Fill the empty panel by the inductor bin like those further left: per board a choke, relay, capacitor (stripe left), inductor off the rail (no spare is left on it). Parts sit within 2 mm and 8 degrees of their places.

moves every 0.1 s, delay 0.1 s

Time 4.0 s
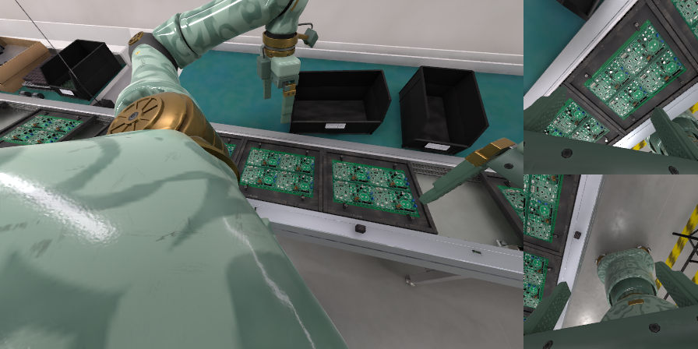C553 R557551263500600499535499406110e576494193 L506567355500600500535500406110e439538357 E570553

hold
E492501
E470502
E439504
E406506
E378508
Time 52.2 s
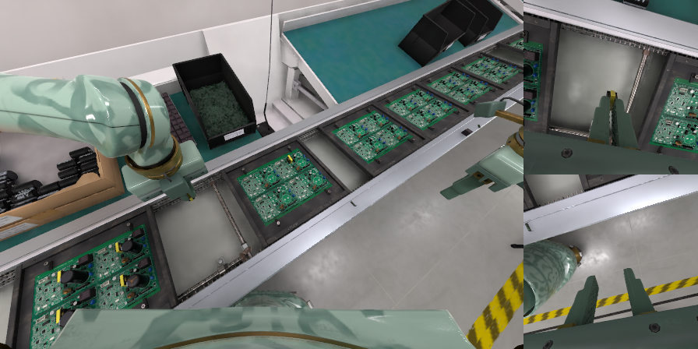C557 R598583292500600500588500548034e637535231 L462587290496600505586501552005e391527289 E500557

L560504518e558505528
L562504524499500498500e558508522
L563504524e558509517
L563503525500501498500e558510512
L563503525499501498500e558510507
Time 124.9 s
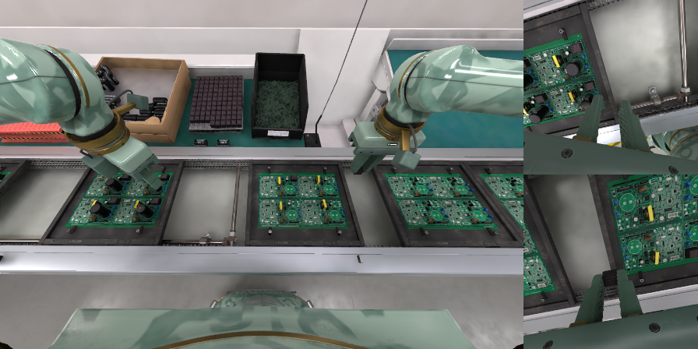C557 R557590310500600499400500499018e620527274 L439583297500600500587500451022e372529269 E500557

B500514500
B500507500
hold
hold
hold
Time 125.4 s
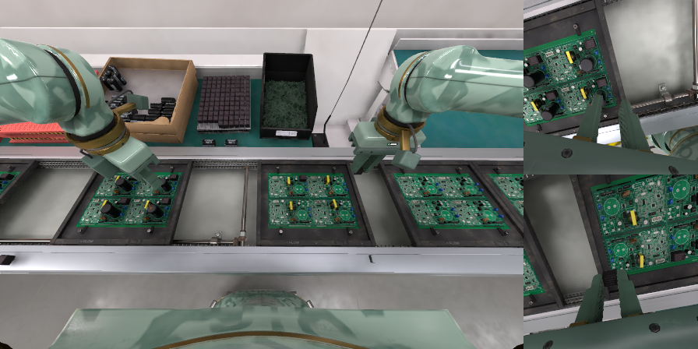C557 R557590310500600499400500499018e620527274 L439583297500600500587500451022e372529269 E500557

hold
R497503505
R495509511
R495521512
R496530510501501500500
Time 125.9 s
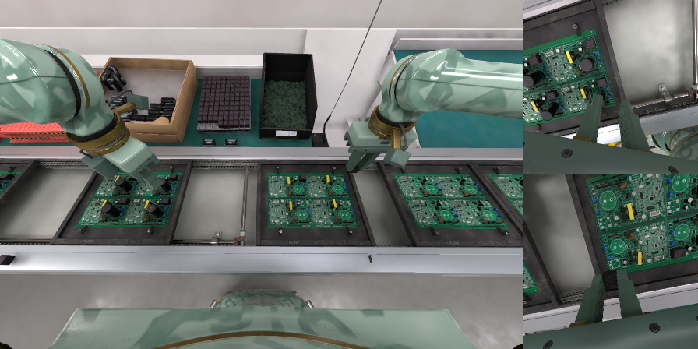C557 R556595314500600499400500499018e618529278 L439583297500600500587500451022e372529269 E500557

R497528506
R499519501
R500509499
hold
hold
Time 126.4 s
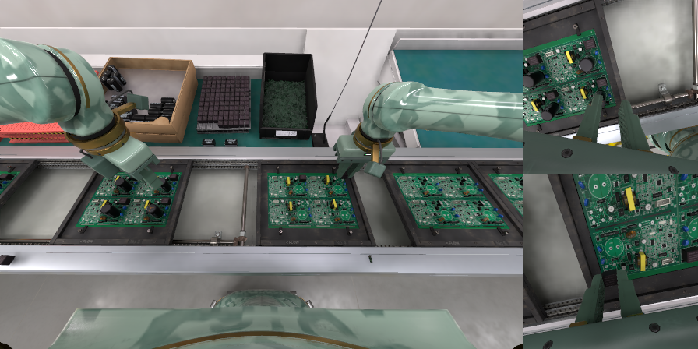C557 R555604315500600500400500500018e616534279 L439583297500600500587500451022e372529269 E500557

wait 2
R500500500
hold
R500502500
R500505500
R501507500
R501506499
R500504498501500501500
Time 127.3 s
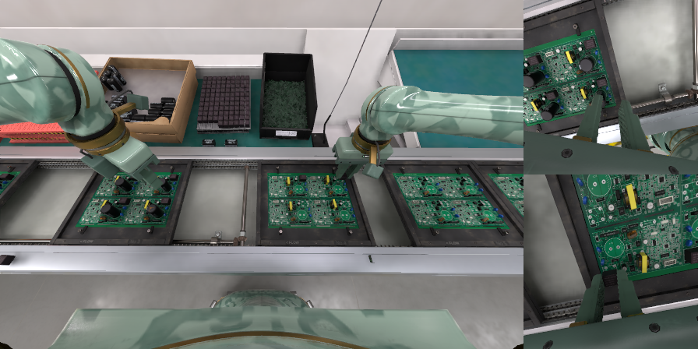C557 R555606316500600500400500500018e616535279 L439583297500600500587500451022e372529269 E500557

hold
R500500500
hold
R499500501
hold
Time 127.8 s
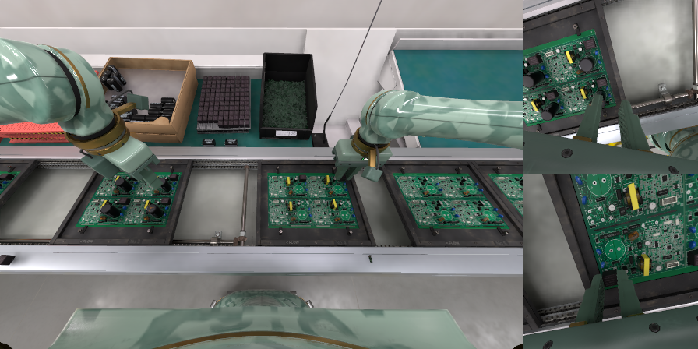C557 R555607315499600500400499500018e617536279 L439583297500600500587500451022e372529269 E500557

R501500500
hold
R501501499
R500502499
hold
